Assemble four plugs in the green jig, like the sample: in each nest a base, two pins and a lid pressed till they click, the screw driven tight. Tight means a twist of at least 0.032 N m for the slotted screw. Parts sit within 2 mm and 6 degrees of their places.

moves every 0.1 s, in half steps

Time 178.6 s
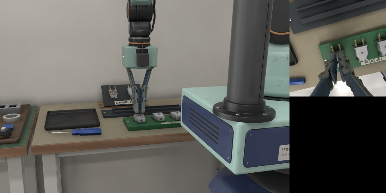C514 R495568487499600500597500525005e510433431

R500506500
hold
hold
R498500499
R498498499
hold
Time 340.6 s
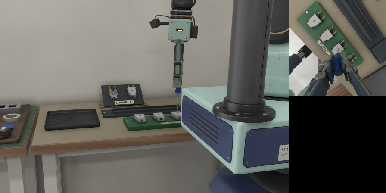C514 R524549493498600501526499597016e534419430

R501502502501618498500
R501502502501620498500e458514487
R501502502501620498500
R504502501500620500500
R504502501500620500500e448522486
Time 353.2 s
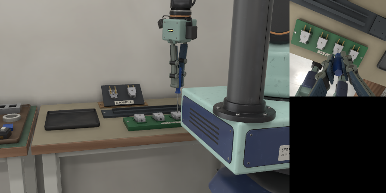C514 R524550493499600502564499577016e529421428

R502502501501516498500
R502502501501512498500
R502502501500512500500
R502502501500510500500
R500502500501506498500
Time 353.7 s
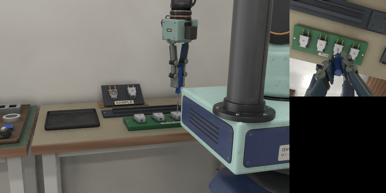C514 R524550493499600502572500570016e528421427

R500502500501504498500
R500502500501504498500
R502502501500504500500
R502502501500504500500
R502502501501508498500
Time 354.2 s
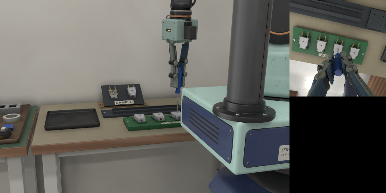C514 R524550493499600502575500566016e528421427

R500502500501512498500e485506496
R500502500501512498500
R501502502501512498500
R500500500500498500500
hold
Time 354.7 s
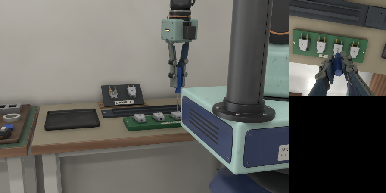C514 R524550493499600502578499563016e526422427

R500500500
R500500500500500500500
hold
R500500500500498500500
R500500500500490500500
R498496501500488500500
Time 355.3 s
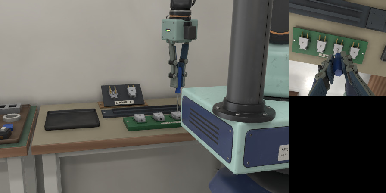C514 R524550493499600502574499567016e527421427

R499488502500492500500
R506480502498490499500
R521478506498478499500
R537482510500454500500
R547486510500420500500
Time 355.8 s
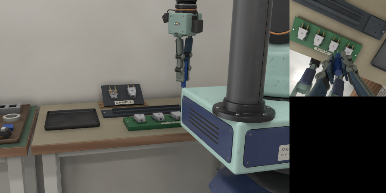C514 R529545495498600502553499585016e532419427

R547490508500396500500e542490513
R541496509500390500500
R530500506501402498500
R519502505501432498500
R510502503501460498500
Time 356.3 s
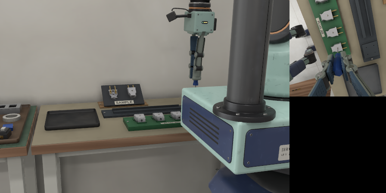C514 R538544497498600501475499597016e541417430

hold
R500500500500496500500
R501500498
hold
R500506500
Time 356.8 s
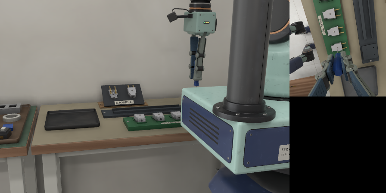C514 R538544497498600501471499596016e542417430

R501516498500502500500
R501520496
R501516498
R500510500
R500506500
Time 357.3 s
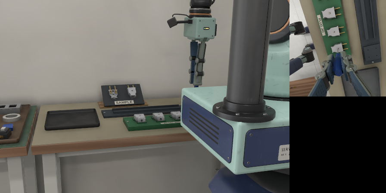C514 R538548496498600500471499596016e540418432

R500504500
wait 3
R500502500
hold
hold
R500500500
R500498500500494500500
R501498498500468500500
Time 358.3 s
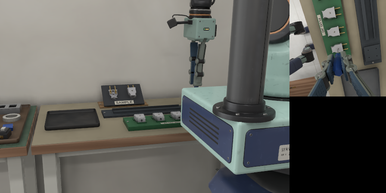C514 R538549496498600500470499595016e540418432

R501500498499442502500
R501502498499442502500e507500504
R500502500500456500500
R498502501500478500500
R498502506
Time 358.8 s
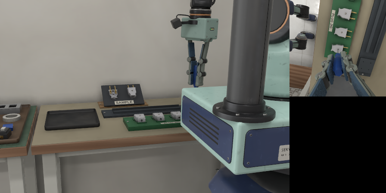C514 R538549496498600499434499575016e542418433

R499504504500502500500
R501504498
hold
hold
hold
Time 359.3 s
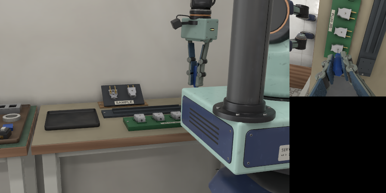C514 R538549496497600500435499576016e542418433

R500502500500550500500
R499502502500600500500
R499502502500620500500
R499502502500620500500e462508494
R501502502500620500500
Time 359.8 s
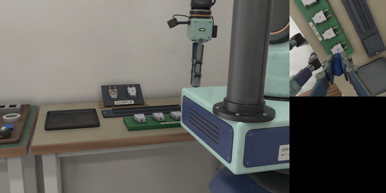C514 R538549497497600502510498599016e537419432

R501502502499620498500
R501502502498620499500
R501502502500618500500e452520494
R504502501500620500500
R504502501501620498500
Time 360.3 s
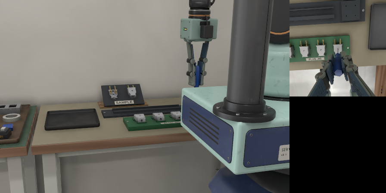C514 R539549497500600502594500534016e526423430

R504502501501618498500e439530494
R504502499501618498500
R504502499501622498500
R504500499501612498500e441542497
R502496499501570498500
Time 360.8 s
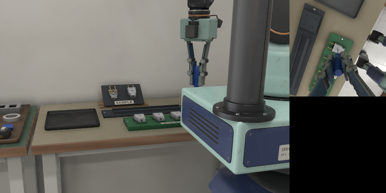C514 R540549497502600501573499432016e511431429

R500492500500518500500
R500494500498454499500
R498498501498404499500e545468504
R496500501498384499500
R496500501500382500500
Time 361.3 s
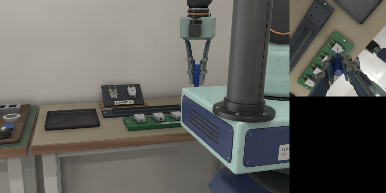C514 R539548497502600501596498473016e517427429

R496500501499380502500e557470505
R496498499498380501500
R497500497498382499500
R497500497500382500500e545482504
R497500495500380500500
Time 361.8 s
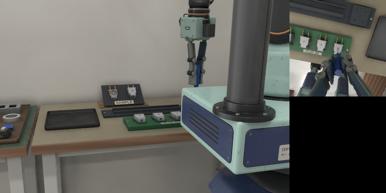C514 R538548497499600502566499575016e531420430

R499500496500380500500
R501500496500382500500e533492507
R501500496498382499500
R501502496498380499500
R503502497500388500500
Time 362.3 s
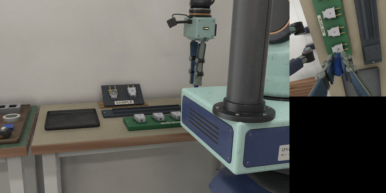C514 R538548496498600500461499592016e541418432

R502502499499418502500
R501504498500450500500
R499504504500478500500
R498502506500498500500
R499504504500514500500e487504501
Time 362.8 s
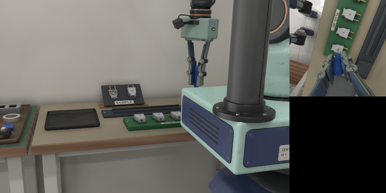C514 R539549496498600499427499568016e543418434

R498504499500524500500
R499504498500518500500
hold
hold
R500502500
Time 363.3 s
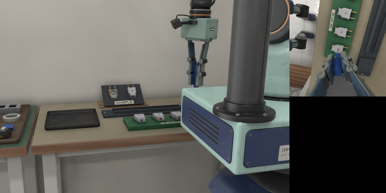C514 R538549496498600500434499575016e542418433

R500500500500502500500
R500496500
R501494498
R502496501500498500500
R502502501500494500500
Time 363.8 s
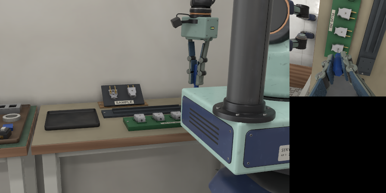C514 R539548496498600500434499575016e542418433

R500506500500494500500
R500506500500496500500
R499502504
R498502506500502500500
R499504502500506500500
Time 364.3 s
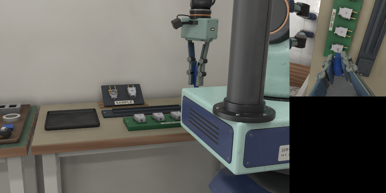C514 R539549497498600499432499574016e542418434

R501502498500506500500
R501502498502504501500
hold
hold
hold
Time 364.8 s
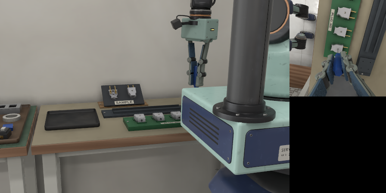C514 R539549496498600500435498576016e542418433

R500502500500550500500
R499502502500600500500
R499502502500620500500e466506495
R499502502500622500500
R499502502500620500500
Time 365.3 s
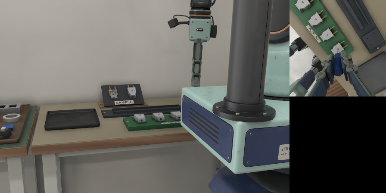C514 R538549497498600502521498598016e537419432

R501502502500618500500e458514493
R501502502500618500500
R501502502500620500500
R504502501500620500500e446522494
R504502501500620500500
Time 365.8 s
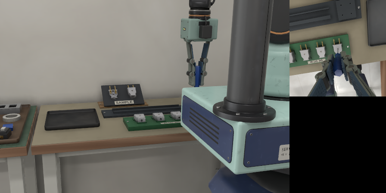C514 R539549497500600502597500523016e525423430

R502502501501618498500
R504502501501618498500
R504502501501620498500e437542496
R504500499501612498500
R500496500501570498500
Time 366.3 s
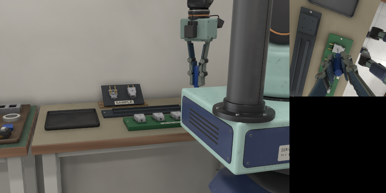C514 R539549497502600500569499427016e510432429

R500492500500518500500
R500494500500454500500e521482499
R498498499500406500500
R496500501498384499500e555464502
R498500501498380499500
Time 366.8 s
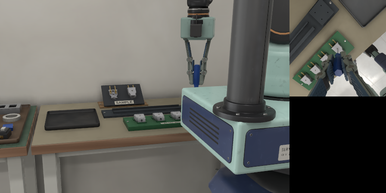C514 R539548497502600501599498484016e517427429

R498500501500380500500e554470506
R496498499499382502500
R497500497498382499500
R499500498498380499500e546484506
R499500496500378500500
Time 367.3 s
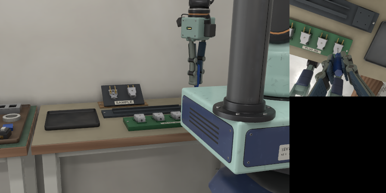C514 R538548497499600502557499582016e531421430

R499500496500380500500
R499500496500382500500e533490507
R499500496498382499500
R501502496498380499500
R504502499500386500500
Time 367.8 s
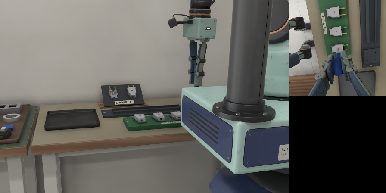C514 R539549496498600500452499588016e540418432

R502502499499418502500e513500506
R501504498500450500500
R497504503500480500500
R498502506500498500500
R499502504500514500500
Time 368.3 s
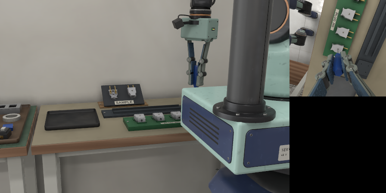C514 R539549496498600499428499569016e542418434

R500504500502522501500
R501502498502516501500
R500502500500508500500
hold
R500502500
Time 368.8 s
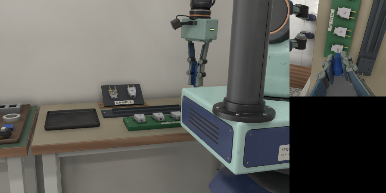C514 R538549496498600500435499576016e542418434

R500502500500508500500
R500502500500550500500
R499502502500594500500
R499502502500616500500e469506494
R499502502500622500500
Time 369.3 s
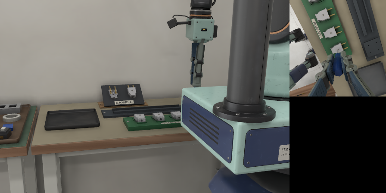C514 R538549497498600501499499600016e538419433

R499502502500622500500
R501502502500620500500e456514493
R503502503500618500500
R501502502501620498500
R504502501501620498500e446524494
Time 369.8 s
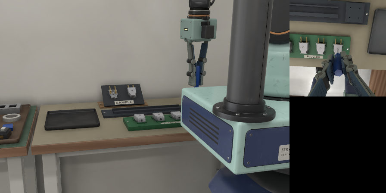C514 R539549497500600502590499545016e527422430

R504502501500620500500
R504502501500620500500
R504502501501620498500e435538495
R504502499501622498500
R502500499501612498500
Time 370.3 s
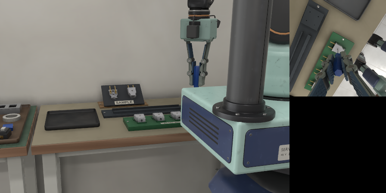C514 R539549497502600501579499439016e512430429

R502496499501570498500
R500492500500516500500e489508495
R499494502500454500500e519484497
R498498501498404499500
R498500501498384499500e555462502
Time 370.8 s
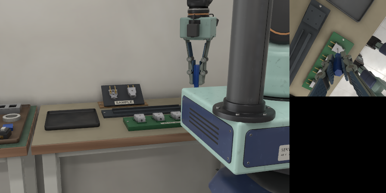C514 R539548498502600501592498462016e513430429

R496500501500380500500
R496500499500380500500e557468505
R496498499500380500500
R497498497498380499500e550478507
R497500497498380499500
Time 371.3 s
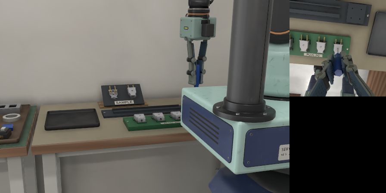C514 R538548497500600502574499567016e528422430

R499500498498382499500
R499500496500380500500e540488506
R499500496499380502500
R502500494498382499500
R503500497500382500500e527496507
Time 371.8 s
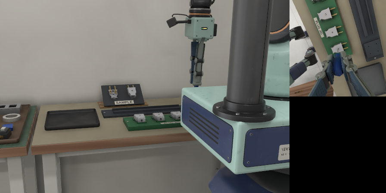C514 R538548496498600501473499596016e539418432

R503502497500386500500
R502504499500414500500
R502504501500452500500
R499504504500480500500
R497502505500498500500
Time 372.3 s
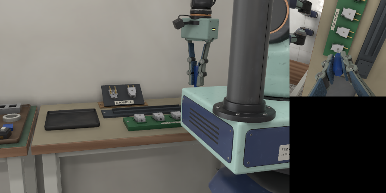C514 R539549496498600500427499568016e543418433

R497502503500514500500
R498504499500522500500
R501502498500516500500
hold
R500502500500502500500
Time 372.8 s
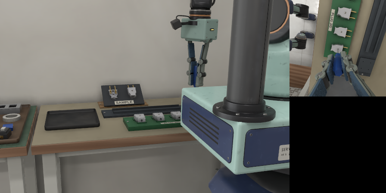C514 R539549496498600500435499576016e542418434

hold
hold
R500502500499550502500
R499502502499600502500e475506493
R499502502500620500500
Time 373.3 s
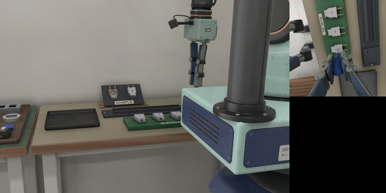C514 R538549497497600501476499597016e540419433

R499502502501622498500
R501502502500620500500
R501502502500618500500e456512495
R501502502500620500500
R501502502501620498500
